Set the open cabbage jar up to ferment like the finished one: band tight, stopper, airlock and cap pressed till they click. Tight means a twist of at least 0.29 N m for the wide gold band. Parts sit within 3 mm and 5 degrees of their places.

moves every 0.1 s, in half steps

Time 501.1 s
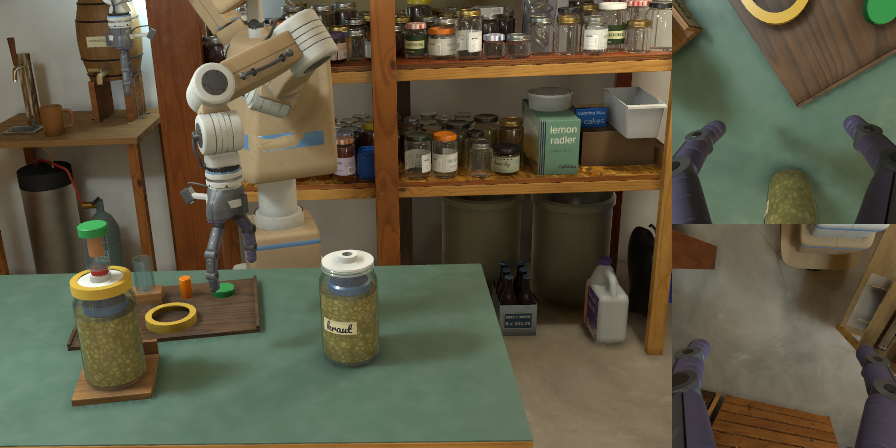C521 R365594771500600500520500402126t500426646i500574647e400522816 L452638562500600500540500592106t500562646i500439647e488550600

L412536536500504500500
L411540537500504500500
L414540535501504502500e440530478
L425540531499504503500e444522485
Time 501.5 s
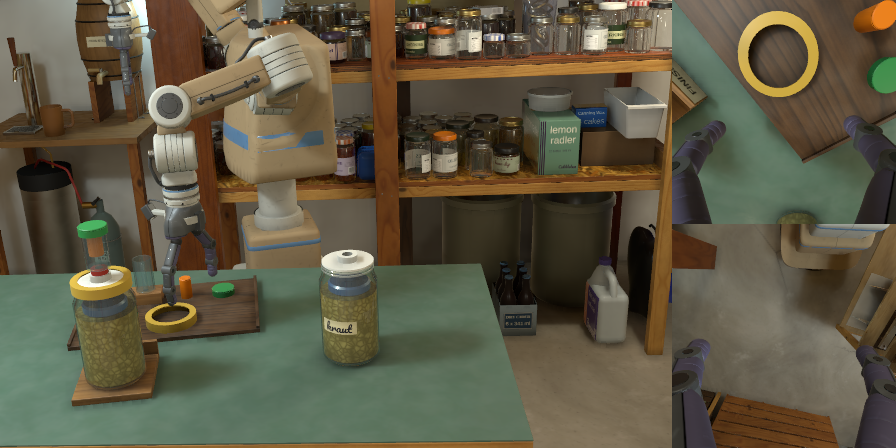C521 R365594771500600500520500402126t500426646i500574647e400522816 L432647570501600500542500591106t500562646i500439647e476558595

L438538525499506503500e449520489
L457534519
L477530512501504502500
L491516505
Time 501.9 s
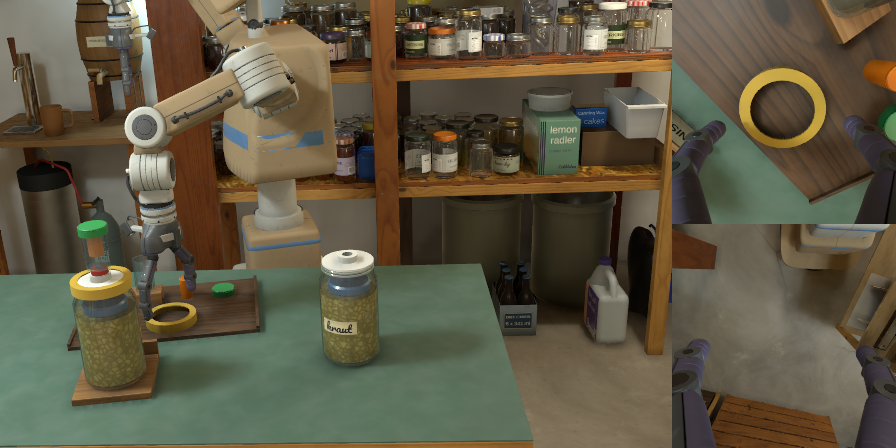C521 R365594771500600500520500402126t500426646i500574647e400522816 L423656574501600500545500589106t500562646i500439647e467561593

L499502503
hold
hold
L503508501
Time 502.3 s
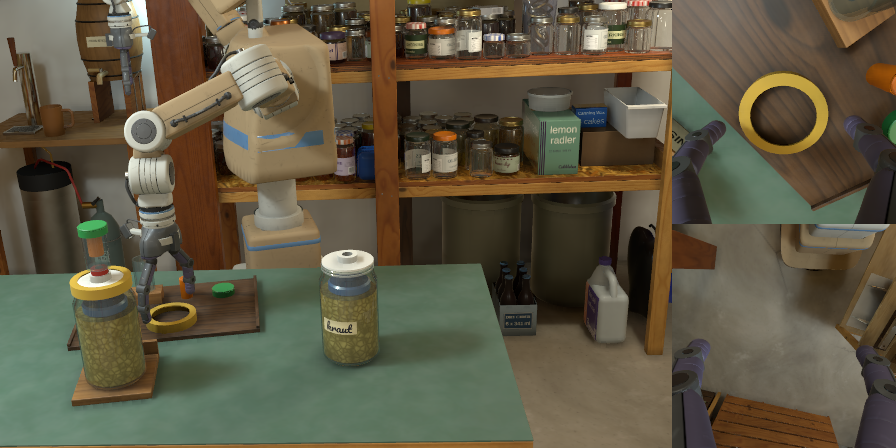C521 R365594771500600500520500402126t500426646i500574647e400522816 L422656574500600500546500589106t500562646i500439647e467562593

L503520501
L504522502
L504516502
hold
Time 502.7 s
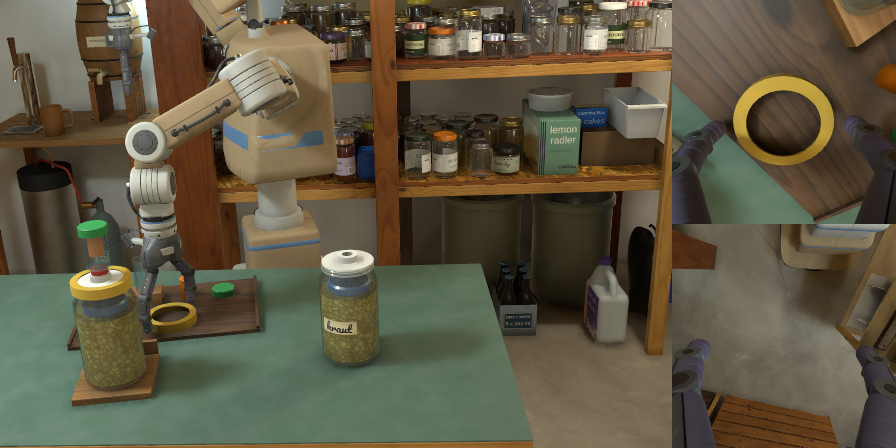C521 R365594771500600500520500402126t500426646i500574647e400522816 L422661574500600500546500589106t500562646i500439647e466564592

hold
L502496503
hold
Lt500494500i500504500
hold
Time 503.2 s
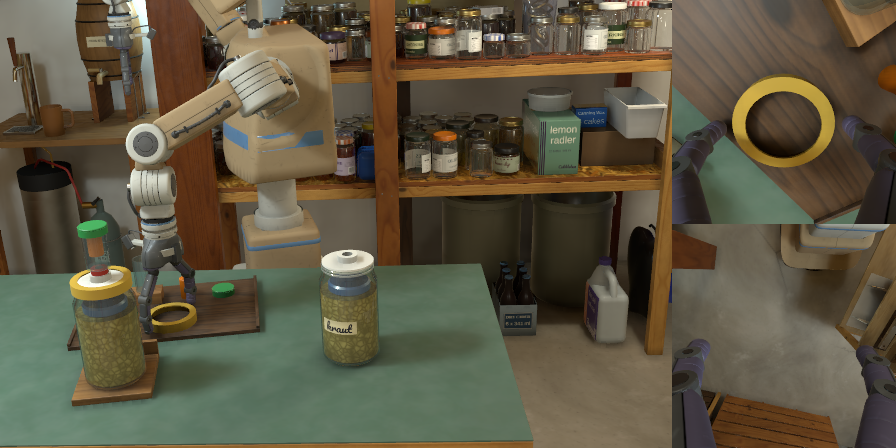C521 R365594771500600500520500402126t500426646i500574647e400522816 L422661574500600500546500589101t500559646i500441647e466564592

hold
Li500504500
Lt500499500
Lt500498500i500504500
Lt500497500i500504500
Lt500497500i500504500
Lt500497500i500504500
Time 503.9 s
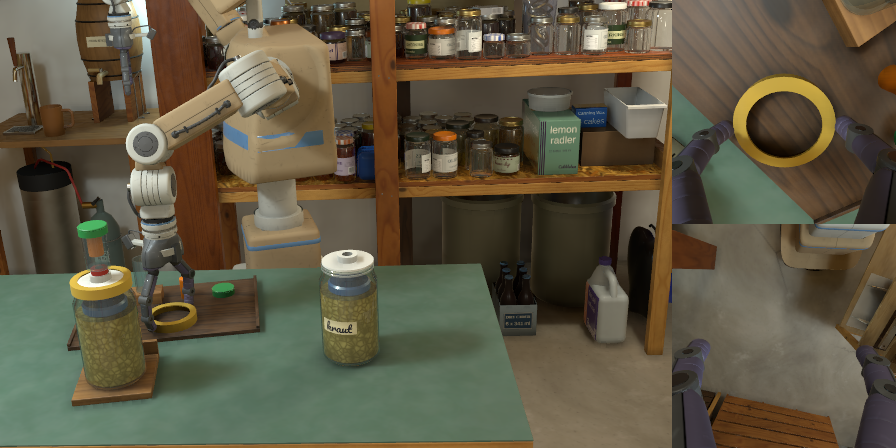C521 R365594771500600500520500402126t500426646i500574647e400522816 L422661574500600500546500589087t500552646i500449647e466564592

Lt500497500i500504500
Lt500499500i500499500
Lt500498500i500506500
Lt500493500i500513500
Lt500489500i500519499
Li500516499
L503486501t500486500i500518499
L503472501500498500500
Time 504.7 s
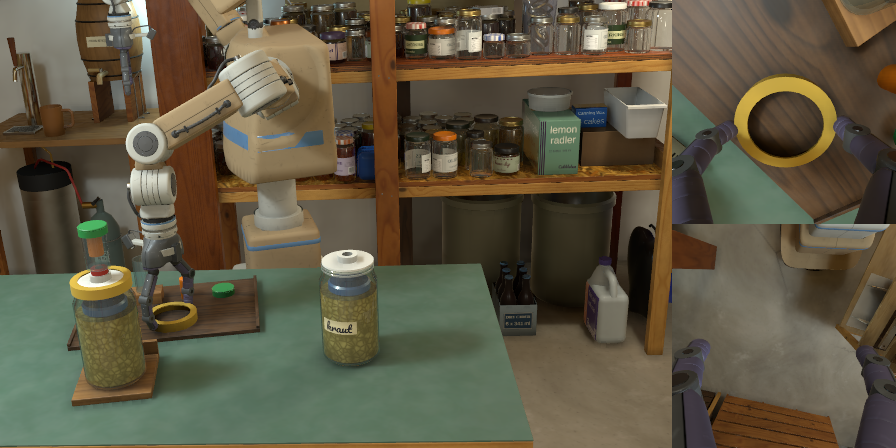C521 R365594771500600500520500402126t500426646i500574647e400522816 L422661574500600500546500589083t500552646i500452647e466564592

L502452503500492500500
L502434503500486500500
L505418501500482500500
L513404499500480500500e511448519
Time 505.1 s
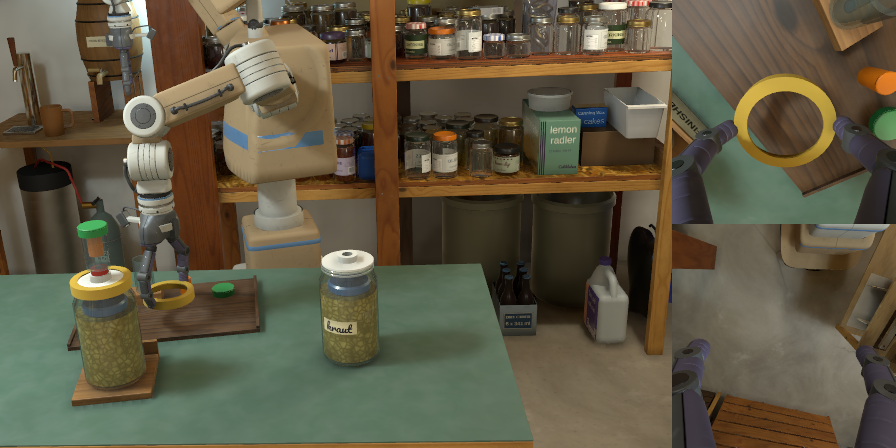C521 R365594771500600500520500402126t500426646i500574647e400522816 L422650573500600500539500592083t500551646i500451647e469558594

L529402494500478500500e516428530
L546406487499478498500e521428534
L562422479499478498500e527444533
L577436472500478500500e533456532
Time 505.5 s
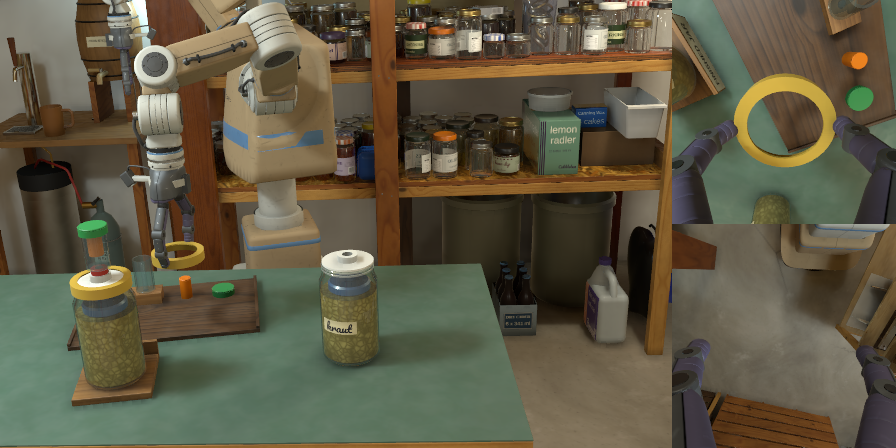C521 R365594771500600500520500402126t500426646i500574647e400522816 L431629570500600500521500598083t500551646i500451647e475544600

L591450469500478500500e539470526
L594462467500478500500e536480521
L594468467499478498500e523478523
L597470467499476498500e517480520
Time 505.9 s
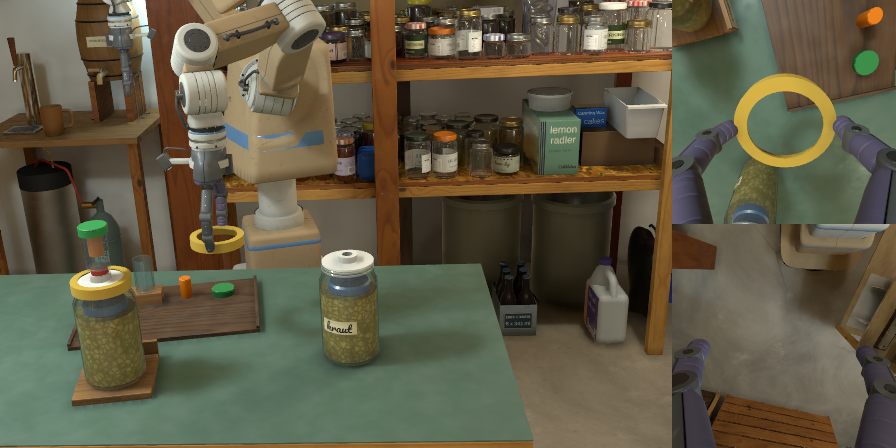C521 R365594771500600500520500402126t500426646i500574647e400522816 L451620562499600500504500600083t500551646i500451647e484539606

L595470468501478497500e511486514
L594470467499478498500
L596470466499478498500
L598470465499478498500
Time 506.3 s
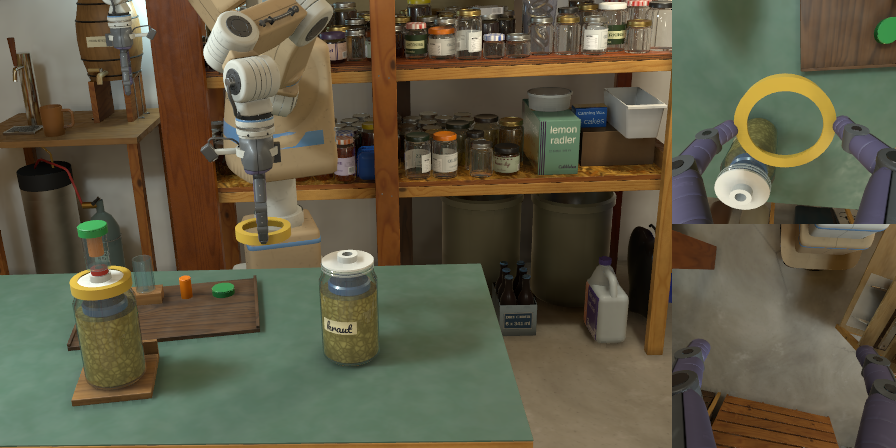C521 R365594771500600500520500402126t500426646i500574647e400522816 L472614554499600500487500599083t500551646i500451647e487537608

L596470466499478498500
L594476467499478498500
L591486469499478498500
L587498471499476498500
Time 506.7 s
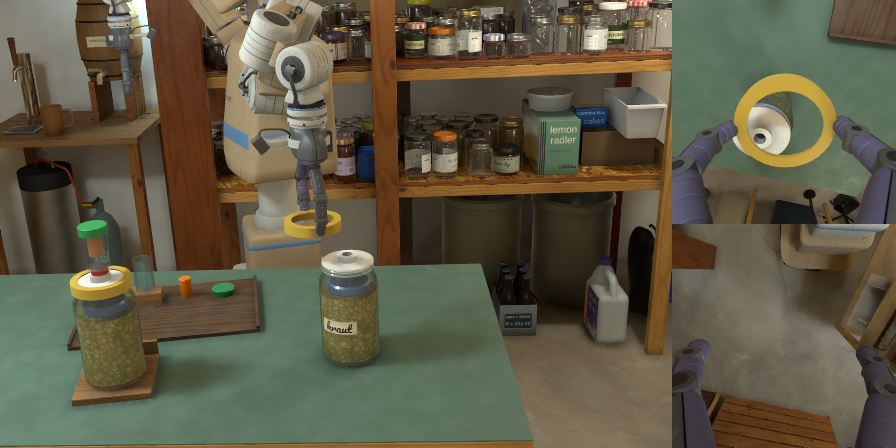C521 R365594771500600500520500402126t500426646i500574647e400522816 L492610546499600500470500596083t500551646i500451647e482541604

L567518479499478498500
L543532486499478498500
L524532493499480498500
L509524499499484498500
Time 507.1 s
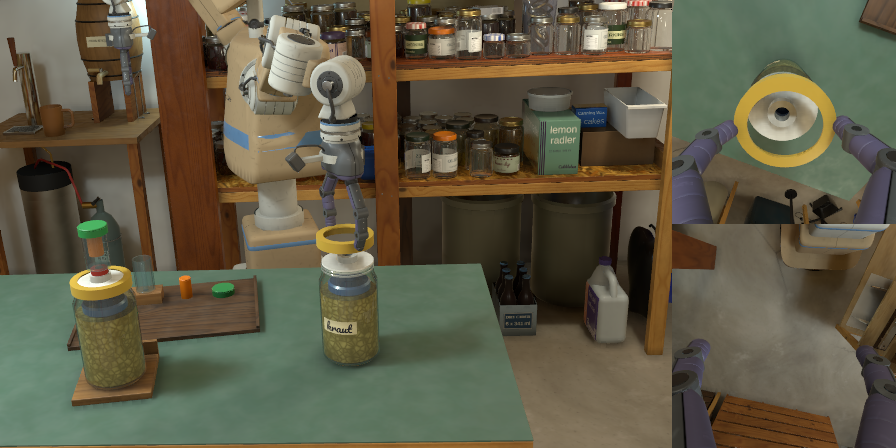C521 R365594771500600500520500402126t500426646i500574647e400522816 L502616542500600500455500589083t500551646i500451647e483550599

L502510503500490500500
hold
L502498503
hold
